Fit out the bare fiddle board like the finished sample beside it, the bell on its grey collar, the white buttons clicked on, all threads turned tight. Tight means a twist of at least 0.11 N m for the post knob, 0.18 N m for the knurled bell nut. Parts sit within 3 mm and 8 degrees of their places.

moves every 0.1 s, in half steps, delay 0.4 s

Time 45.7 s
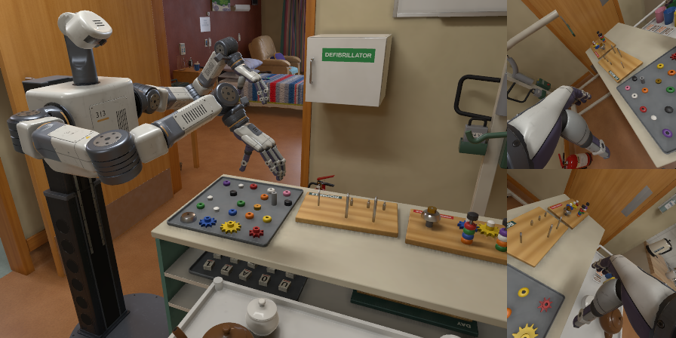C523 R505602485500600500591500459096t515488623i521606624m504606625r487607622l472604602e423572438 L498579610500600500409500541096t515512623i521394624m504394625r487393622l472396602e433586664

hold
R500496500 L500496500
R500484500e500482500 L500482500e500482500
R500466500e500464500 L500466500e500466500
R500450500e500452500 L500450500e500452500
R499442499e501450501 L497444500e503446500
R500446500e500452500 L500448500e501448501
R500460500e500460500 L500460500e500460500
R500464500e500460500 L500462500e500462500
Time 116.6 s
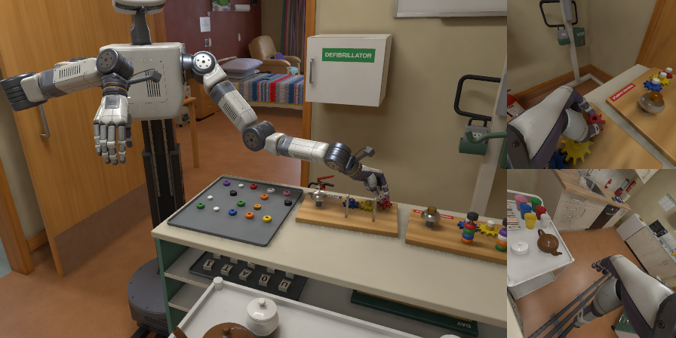C523 R418579469500600500511500401096t515488623i521606624m504606625r487607622l472604602e336549516 L608646523542582462429503430007t516469624i515438626m507455563r490457556l478458551e505606576

L500524500
L500518500
hold
L500504500
hold
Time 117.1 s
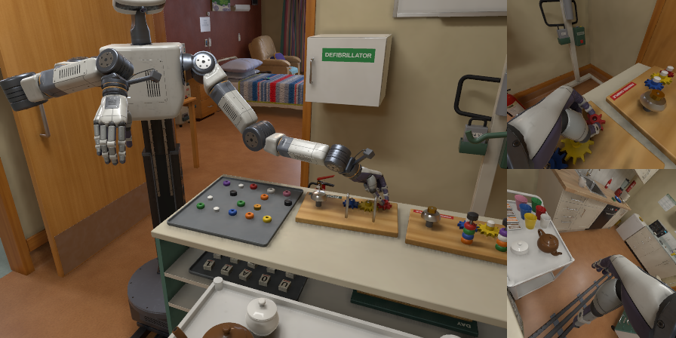C523 R418579469500600500510500401096t515488623i521606624m504606625r487607622l472604602e336549516 L608648523542583462429504430007t516469624i515438626m507455563r490457556l478458551e505606576

hold
Lt500494498i501507498
Lt500498499i500502499
Lt500501500i500499500
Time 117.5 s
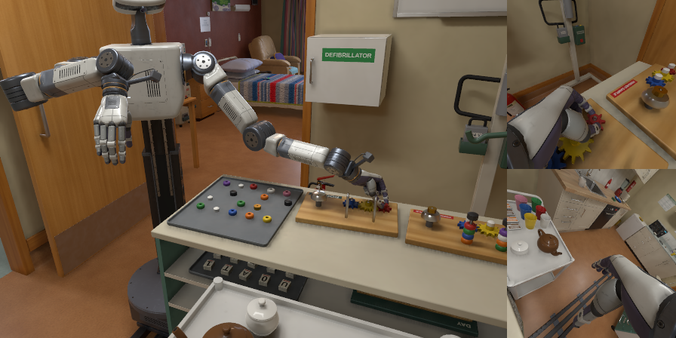C523 R418579469500600500511500401096t515488623i521606624m504606625r487607622l472604602e336549516 L608650523542582462429503430008t516469624i515438626m507455563r490457556l478458551e505605576

Lt500503500i499497500
Lt500505500i499495500
Lt500512500i500487500m500501505r500502504l501502502
Lt500509500i500490500m500501504l500501503
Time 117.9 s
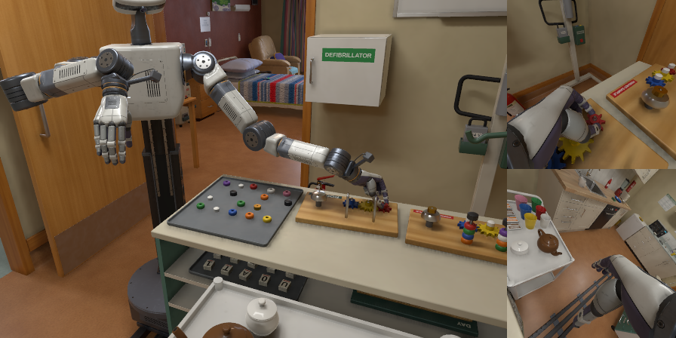C523 R418579469500600500510500401096t515488623i521606624m504606625r487607622l472604602e336549516 L608650523542582462429503430009t515470624i515438625m507455563r490457556l478458551e505605576

Lt500505500m499501509r500502507l501502506
Lr500500504l500501505
Lm500500506r500500502l500501502
Lr500500502l500500502
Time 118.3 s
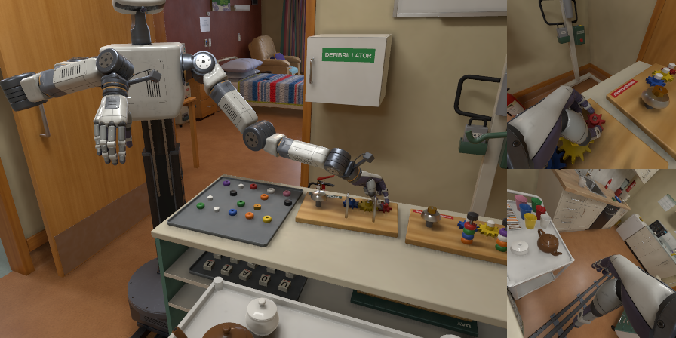C523 R418579469500600500511500401096t515488623i521606624m504606625r487607622l472604602e336549516 L608650523542582462429503430021t515478624i515429626m507456565r490458558l479459552e505605576

L500498500m500500502
L500490500r500500502
L499462501r500500502l500500501
L494436500500502500500
L483428503504508501500r500501501l501500501
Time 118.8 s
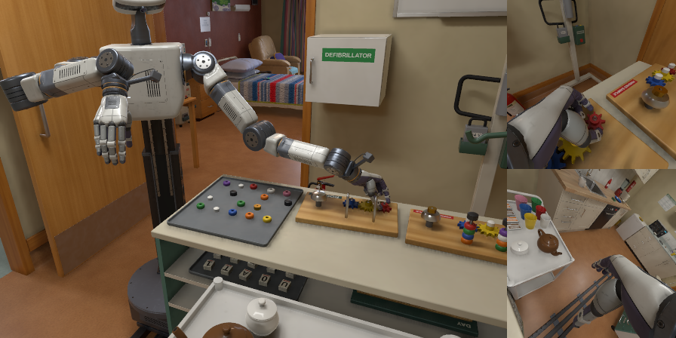C523 R418579469500600500511500401096t515488623i521606624m504606625r487607622l472604602e336549516 L608650523542582462429503430025t515481624i515425626m506457573r490459563l478461557e505605576

L472440504511516502500r500501501
L468462505517526505500
L469480504519532506500
L469490507520534508500e501518537
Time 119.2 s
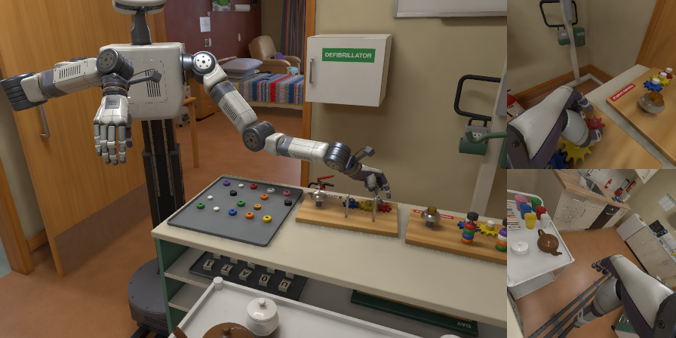C523 R418579469500600500511500401096t515488623i521606624m504606625r487607622l472604602e336549516 L608643523542582462429503430025t515481624i515425626m506457574r490459565l478461559e505606577

L465494506520534508500e503516538
L462496506520534508500
L459498506521536506500
L459500506521536506500
